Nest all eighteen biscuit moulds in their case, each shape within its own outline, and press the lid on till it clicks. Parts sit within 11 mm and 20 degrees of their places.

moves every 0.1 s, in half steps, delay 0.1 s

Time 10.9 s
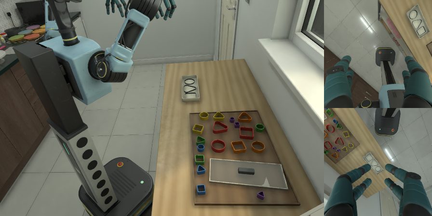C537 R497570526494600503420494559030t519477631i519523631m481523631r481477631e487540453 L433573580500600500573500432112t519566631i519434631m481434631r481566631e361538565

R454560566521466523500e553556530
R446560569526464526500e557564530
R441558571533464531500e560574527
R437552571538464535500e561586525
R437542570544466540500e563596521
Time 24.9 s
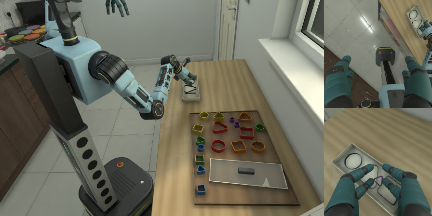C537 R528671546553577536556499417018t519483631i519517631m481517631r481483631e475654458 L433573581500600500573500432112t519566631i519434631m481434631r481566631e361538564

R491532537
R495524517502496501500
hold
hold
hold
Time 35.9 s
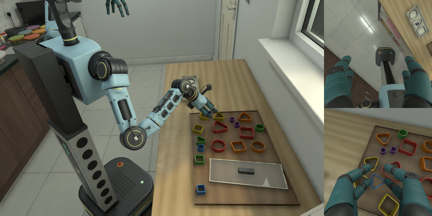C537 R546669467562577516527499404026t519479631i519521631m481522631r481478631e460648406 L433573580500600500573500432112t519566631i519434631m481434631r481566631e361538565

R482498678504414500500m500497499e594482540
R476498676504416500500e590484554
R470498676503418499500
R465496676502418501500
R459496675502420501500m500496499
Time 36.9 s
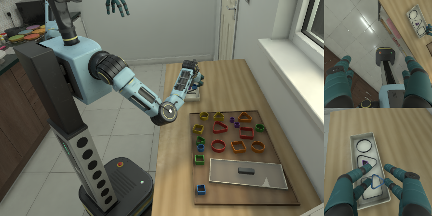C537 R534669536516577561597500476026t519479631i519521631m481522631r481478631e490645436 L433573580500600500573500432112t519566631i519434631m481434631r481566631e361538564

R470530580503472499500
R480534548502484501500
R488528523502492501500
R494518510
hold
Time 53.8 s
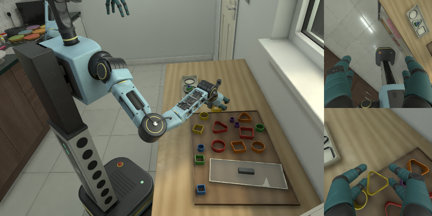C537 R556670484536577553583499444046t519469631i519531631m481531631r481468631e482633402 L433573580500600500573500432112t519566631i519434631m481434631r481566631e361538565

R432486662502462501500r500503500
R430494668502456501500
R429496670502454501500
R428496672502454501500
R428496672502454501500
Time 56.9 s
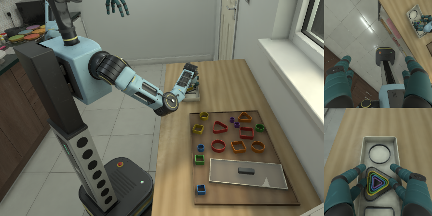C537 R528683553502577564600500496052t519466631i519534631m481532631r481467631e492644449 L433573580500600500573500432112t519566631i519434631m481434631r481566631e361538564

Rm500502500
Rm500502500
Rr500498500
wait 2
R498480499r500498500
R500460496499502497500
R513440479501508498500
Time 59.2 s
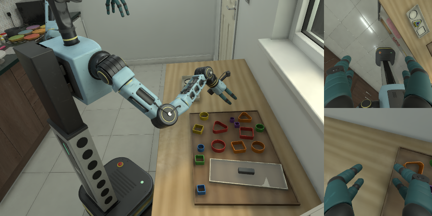C537 R575671491562577516523501403067t519459631i519542631m481542631r481458631e490642426 L433573580500600500573500432112t519566631i519434631m481434631r481566631e361538565

R581504380498566499500e521486522
R570508397498552499500e520486521
R551514422498538499500
R533518444498524499500
R517516468498514499500
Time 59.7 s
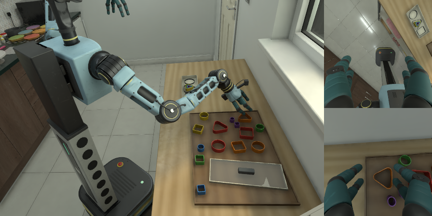C537 R591673469563577490484501401067t519459631i519542631m481542631r481458631e494639429 L433573580500600500573500432112t519566631i519434631m481434631r481566631e361538565

hold
R502504494
hold
R498500499
hold
hold
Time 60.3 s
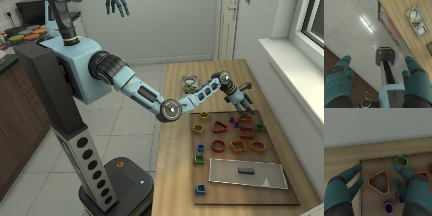C537 R592674467563577488481500402067t519459631i519542631m481542631r481458631e494639430 L433573580500600500573500432112t519566631i519434631m481434631r481566631e361538565

hold
R498508499
R498518499
R498528499
R498532499501500498500t500503500i500497500m500496500r500504500
R496530500t500509499i500486499m500486499r500513499
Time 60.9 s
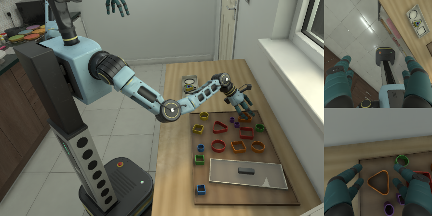C537 R592677467563577488481500402067t519459631i519542631m481542631r481458631e494640431 L433573580500600500573500432112t519566631i519434631m481434631r481566631e361538565

R496526500t500503500i500497500m500497500r500503500
Rt500512498i500482497m500482497r500517497
Rt500497500i500504500m500503500r500497500
Rt500496500m500503500r500497500
R498502499t500496501i500507501m500501501r500499500
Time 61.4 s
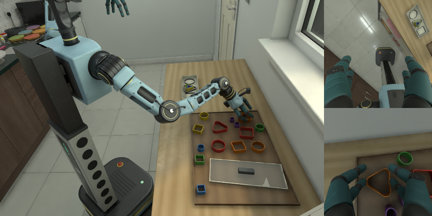C537 R592681467563576488481500402049t519466631i519531631m481536631r481464631e493641431 L433573580500600500573500432112t519566631i519434631m481434631r481566631e361538565

Ri500502500
Rm500498500r500502500
hold
R498498499
hold
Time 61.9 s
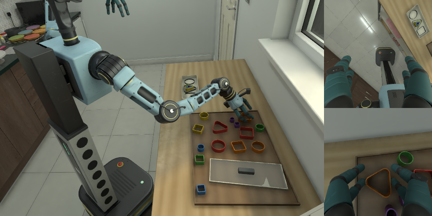C537 R592682467563577488481500402055t519464631i519535631m481537631r481463631e493641431 L433573580500600500573500432112t519566631i519434631m481434631r481566631e361538565

hold
Rm500498500r500502500
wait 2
Rr500502500
Rm500498500
R496496498r500503500
hold
Rm500497500
hold
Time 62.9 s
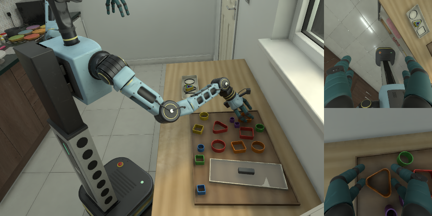C537 R592681467563577488481500402055t519464631i519535631m481536631r481464631e493641431 L433573580500600500573500432112t519566631i519434631m481434631r481566631e361538565

hold
R497480501r500503500
R495462502m500497500
R485440516498498499500
R471430534498496499500e508492497
R446438569500488500500m500496500e501500503
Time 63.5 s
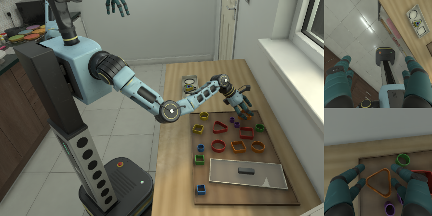C537 R591676468564576488482500402055t519464631i519535631m481536631r481464631e493640430 L433573580500600500573500432112t519566631i519434631m481434631r481566631e361538565

R425454599500482500500e495510513
R407472622502476501500r500504500e487520523
R398486634502470501500e484524530
R394492638500466500500e483524536
R393498642500464500500e485522542
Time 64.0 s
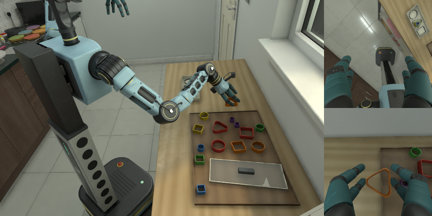C537 R574668490565576498498500400055t519464631i519535631m481536631r481464631e491643433 L433573580500600500573500432112t519566631i519434631m481434631r481566631e361538565

R393498642500464500500e485520548
R393500642501462503500e486520555
R393498642501462503500e487518559
R392498644501462503500e486514566
R393498642502464501500r500504499e484512571
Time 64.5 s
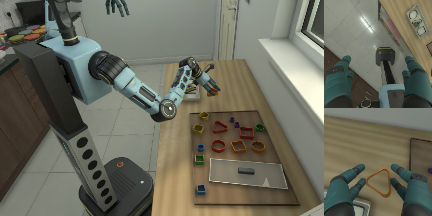C537 R556669515563577512519500402055t519464631i519535631m481536631r481464631e489646441 L433573580500600500573500432112t519566631i519434631m481434631r481566631e361538565

R393498640500464500500e482508577
R396502635500468500500e479506578
R404504625500472500500m500496499e478502575
R417514609502478501500e477502566
R432524589502482501500r500504500
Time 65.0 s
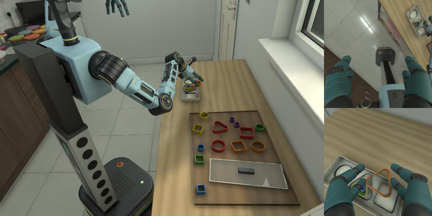C537 R535670544559577526541499409055t519464631i519535631m481536631r481464631e484648458 L433573580500600500573500432112t519566631i519434631m481434631r481566631e361538564

R452532560m500495500
R471534534
R486528514
Rr500505500
R497508501
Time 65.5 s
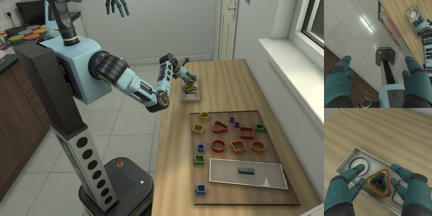C537 R529675552557577529545500411055t519464631i519535631m481535631r481464631e481649463 L433573580500600500573500432112t519566631i519434631m481434631r481566631e361538564

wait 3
R499498497
hold
R499500497
R501502498500498500500
R502506496
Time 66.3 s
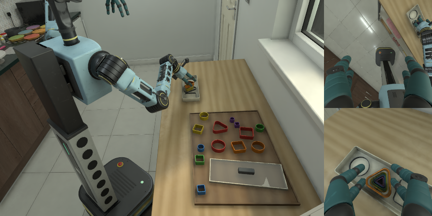C537 R529676552557577529545500411055t519464631i519535631m481536631r481464631e481649463 L433573580500600500573500432112t519566631i519434631m481434631r481566631e361538564

R502510496r500506499
R499516497
R499520497
R499522497m500495499
R499522497
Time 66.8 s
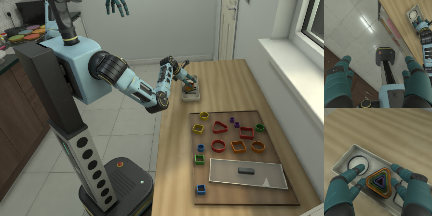C537 R529679552557577529546500411055t519464631i519535631m481536631r481465631e481649462 L433573580500600500573500432112t519566631i519434631m481434631r481566631e361538564

R499518497r500505500
R499516497
Rt500495500i500505500m500501500r500499500
R498506499r500498500
Rm500502500r500498500
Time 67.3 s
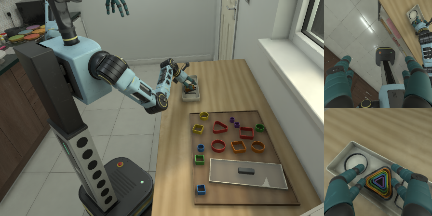C537 R529682552557577529546500411061t519461631i519538631m481537631r481463631e480650462 L433573580500600500573500432112t519566631i519434631m481434631r481566631e361538564

Rm500502500r500498500
Rm500503500r500497500
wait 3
Rr500499500
R501498498
hold
R502500496
hold
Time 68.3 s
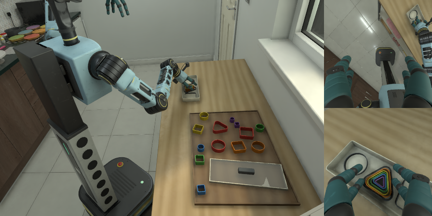C537 R529682552557577529546500411064t519460631i519540631m481540631r481460631e480650462 L433573580500600500573500432112t519566631i519434631m481434631r481566631e361538564

hold
hold
R498480499
R500460496
R505440476e519492486
R515432448500504500500e525494465
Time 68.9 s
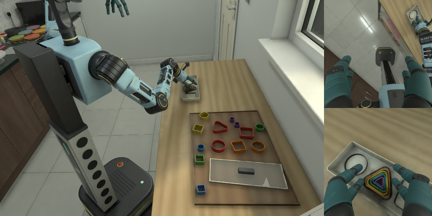C537 R529681552557577530546500411064t519460631i519540631m481540631r481460631e480650462 L433573580500600500573500432112t519566631i519434631m481434631r481566631e361538564

R526444405500506500500e525498428
R536462368500510500500t500494500i500506500m500506500r500494500e520502398
R543480341500514500500m500507500e512500373
R547490327498516499500e504494361
R547494320498518499500i500503500r500497500e498486357
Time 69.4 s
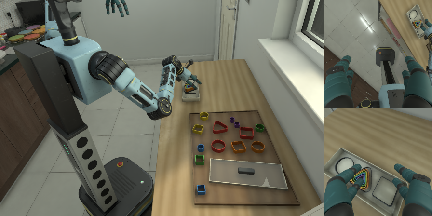C537 R534671534558577528542501409072t519455631i519544631m481544631r481456631e484650447 L433573580500600500573500432112t519566631i519434631m481434631r481566631e361538565

R548498319498518499500e491476356
R547498320498520499500e484466360
R549498321498520499500
R549496321498520499500
R549498321498518499500
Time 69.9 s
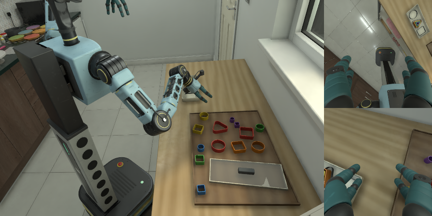C537 R544671499561577521531501405076t519454631i519546631m481546631r481454631e482645419 L433573580500600500573500432112t519566631i519434631m481434631r481566631e361538565

R547498327498518499500
R544498334496516498500e443464417
R539502352496514498500e446472435
R532506373496512498500e453478451
R524514404
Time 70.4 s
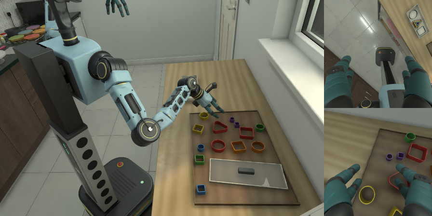C537 R554671465562577514521501402076t519454631i519546631m481546631r481454631e470637398 L433573580500600500573500432112t519566631i519434631m481434631r481566631e361538565

R517518431
R509516461
hold
R499504491
hold
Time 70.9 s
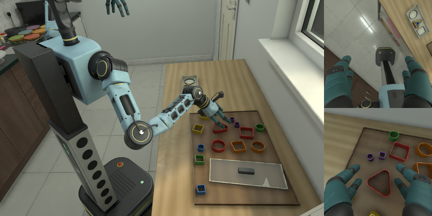C537 R557674454563577512518500402076t519454631i519546631m481546631r481454631e466637395 L433573580500600500573500432112t519566631i519434631m481434631r481566631e361538565

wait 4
R497498501
hold
R497498503
hold
hold
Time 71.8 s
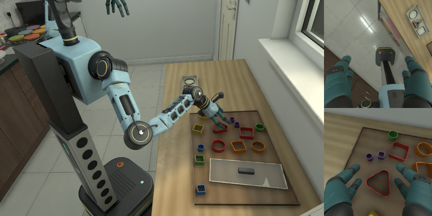C537 R557674454563577511518500402076t519454631i519546631m481546631r481454631e466637396 L433573580500600500573500432112t519566631i519434631m481434631r481566631e361538565

hold
R496508500501502498500
R496518500
R496530500503502499500
R498534499t500503500i500496500m500496500r500504500
R497532501t500509500i500486500m500486500r500514500e497506503
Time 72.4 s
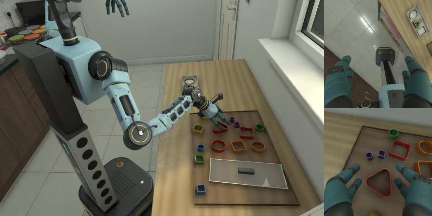C537 R557677454564576511517500401076t519454631i519546631m481546631r481454631e465638396 L433573580500600500573500432112t519566631i519434631m481434631r481566631e361538565

R497526501t500503500i500497500m500497500r500503500
Rt500512499i500483499m500483499r500517499
Rt500498500i500504500m500503500r500496500
R498504499m500504500
Rt500496500i500506500m500501500r500499500
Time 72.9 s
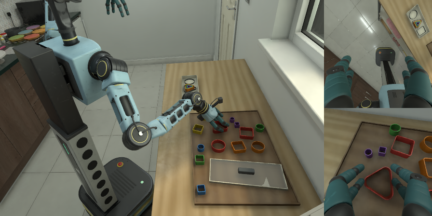C537 R557681454564576511517501401054t519464631i519534631m481540631r481460631e465639397 L433573580500600500573500432112t519566631i519434631m481434631r481566631e361538565

hold
Rm500498500r500502500
hold
hold
hold
R498496499
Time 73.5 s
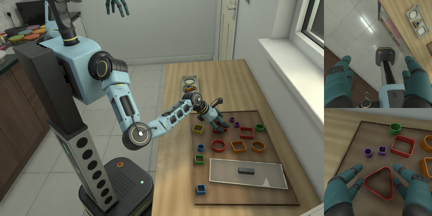C537 R557682454564576511517501401064t519460631i519540631m481541631r481459631e465639397 L433573580500600500573500432112t519566631i519434631m481434631r481566631e361538565

R498480499m500498500r500502500
R497460503
R490440524
R483430552498498499500m500498500r500502499e536490508
R472438596500494500500e555496524
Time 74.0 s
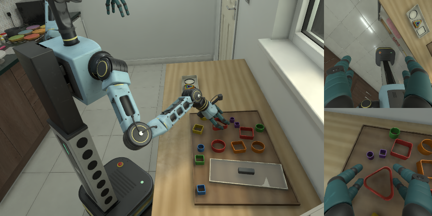C537 R556674457564576511517501401064t519460631i519540631m481541631r481459631e467638397 L433573580500600500573500432112t519566631i519434631m481434631r481566631e361538565

R461454633500490500500r500502499e571502544
R452474660500486500500m500497500e576514568
R450486672500484500500r500502500e574524588
R448492677500482500500e567534607
R447494679500480500500r500503501e554540623
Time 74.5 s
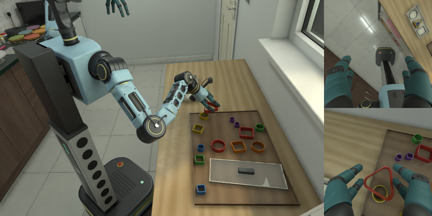C537 R549669482563576515523500403064t519460631i519540631m481541631r481459630e478640405 L433573580500600500573500432112t519566631i519434631m481434631r481566631e361538565

R446496681502480501500m500497500e540540635
R445496683502480501500e530536644
R445496685502480501500
R445496685503480499500
R447498679503480499500m500496500
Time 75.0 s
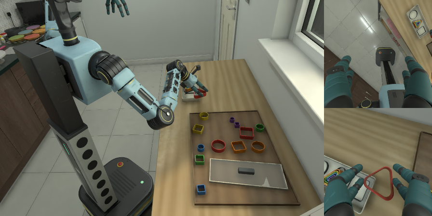C537 R539669517560577522534500406064t519460631i519540631m481541631r481459631e486647431 L433573580500600500573500432112t519566631i519434631m481434631r481566631e361538564

R448502671501482498500e494500642
R454510650501486498500e491492624
R460520624500488500500
R471530588502492501500
R481536553r500504500
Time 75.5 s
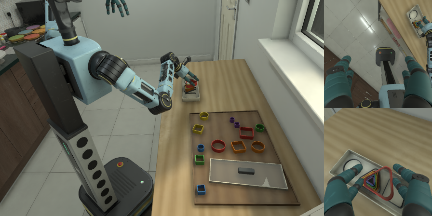C537 R530672549558577527543499410064t519460631i519540631m481540631r481459631e484647461 L433573581500600500573500432112t519566631i519434631m481434631r481566631e361538564

R489530526
R494520510
R497510503
Rr500504499
hold
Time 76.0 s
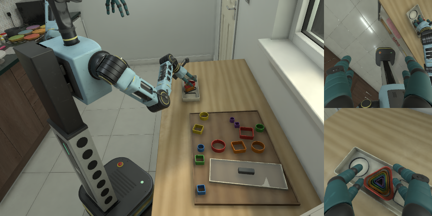C537 R529676552558577528544500410064t519460631i519540631m481540631r481459631e483648463 L433573580500600500573500432112t519566631i519434631m481434631r481566631e361538564

hold
hold
Rm500496499r500504500
hold
hold
R500500496
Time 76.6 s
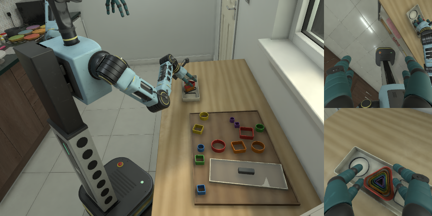C537 R529676552558577528544500410064t519460631i519540631m481540631r481460631e482648463 L433573580500600500573500432112t519566631i519434631m481434631r481566631e361538564

Rm500496500
hold
R501498498r500504501
hold
Rm500496501
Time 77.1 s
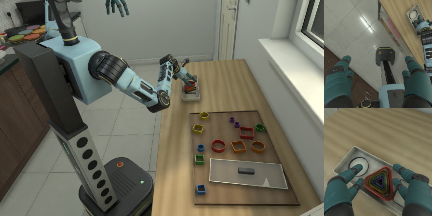C537 R529676552558577528544500410064t519460631i519540631m481540630r481459631e482648462 L433573580500600500573500432112t519566631i519434631m481434631r481566631e361538564

hold
Rr500505500
R498500499
R498502499500498500500m500495500
R499506502500496500500
R500510500
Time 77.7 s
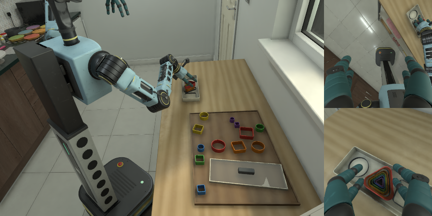C537 R529676552557577529545500411064t519460631i519540631m481540631r481460632e483648462 L433573580500600500573500432112t519566631i519434631m481434631r481566631e361538564

R500514500r500505499
R499518497
R498520499
R498520499
R498518499
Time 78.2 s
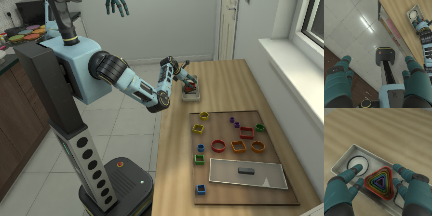C537 R529679552557577529546500411064t519460631i519540631m481540631r481460631e482649462 L433573580500600500573500432112t519566631i519434631m481434631r481566631e361538564

R499516497
Rt500496500i500504500m500499500r500499500
R498506499m500500499
R498502499t500497500m500501499r500499500
Rm500501500r500499500
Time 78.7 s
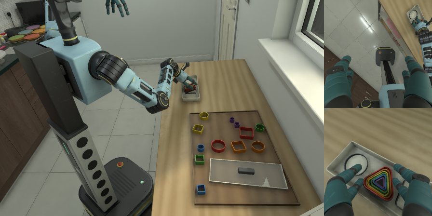C537 R529682552557577529546500411070t519456631i519543631m481541631r481458631e481649462 L433573580500600500573500432112t519566631i519434631m481434631r481566631e361538564

Rm500502500
Rm500502500r500498500
Rm500502500
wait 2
R499482497
R500464496
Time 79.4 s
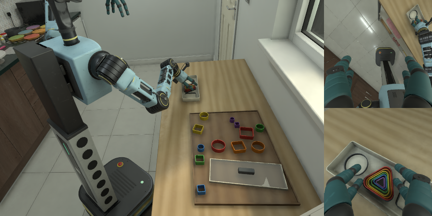C537 R529682552557577529546500411071t519456631i519544631m481544631r481457631e481649462 L433573580500600500573500432112t519566631i519434631m481434631r481566631e361538564

R508444481500498500500e520490487
R518436460500492500500
R538444423500482500500
R557460387500472500500t500506500i500494500m500494500r500506500
R570478360500462500500t500512500i500488500m500488500r500512500e541474342
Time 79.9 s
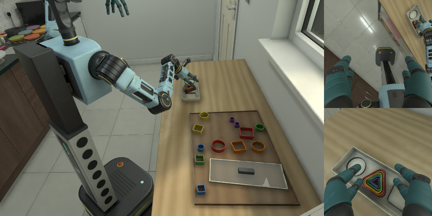C537 R531674548556577531549500413071t519456631i519544631m481544631r481457631e485648457 L433573581500600500573500432112t519566631i519434631m481434631r481566631e361538564

R576488345500454500500t500512500i500488500m500488500r500512500e537454323
R577494341500448500500t500512500i500488500m500488500r500512500e532432319
R575494341500444500500
R575494341500442500500t500509498i500486497m500486497r500514497
R577492341501442498500t500504500i500496500m500496500r500504500
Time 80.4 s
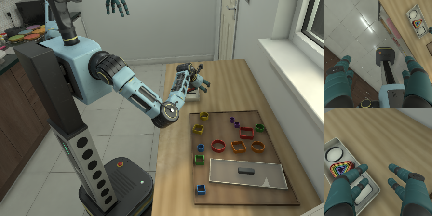C537 R545672520544577546572500431041t519472631i519529631m481529631r481471631e492640424 L433573580500600500573500432112t519566631i519434631m481434631r481566631e361538565

R579490342501442498500t500506499i500490498m500491498r500509498
R582490341501442498500t500518495i500475491m500475491r500525491e500422431
R582488341501444498500t500505499i500492499m500492499r500508499
R581490343503446499500t500494502i500508503m500507503r500493503
R576492350503452499500t500489503i500515505m500515505r500485505
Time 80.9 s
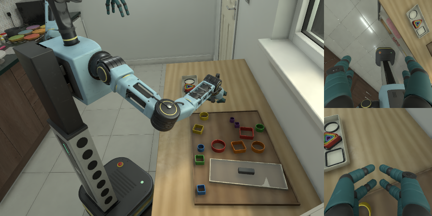C537 R560672489523578559593500464005t519487628i519508626m481509626r481492626e493622404 L433573580500600500573500432112t519566631i519434631m481434631r481566631e361538565

R568496359503456499500
R557500376503466499500
R547506396501472498500
R533512423501482498500
R521516448498488499500
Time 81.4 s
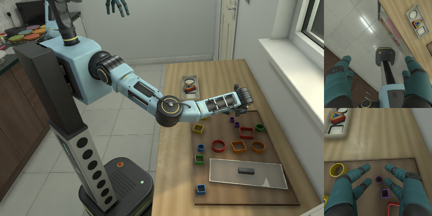C537 R574671463506576564600500491030t519476631i519523631m481523631r481477631e497621409 L433573580500600500573500432112t519566631i519434631m481434631r481566631e361538565

R509516471
R502510486
hold
hold
R496500498500500500500
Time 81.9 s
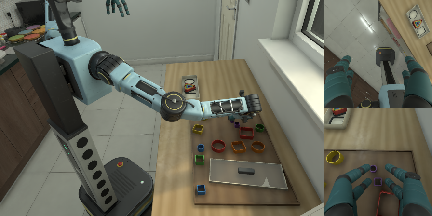C537 R577674456502577564600500497030t519476631i519523631m481523631r481477631e500621414 L433573580500600500573500432112t519566631i519434631m481434631r481566631e361538565

hold
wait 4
R496496500
hold
R495496502
hold
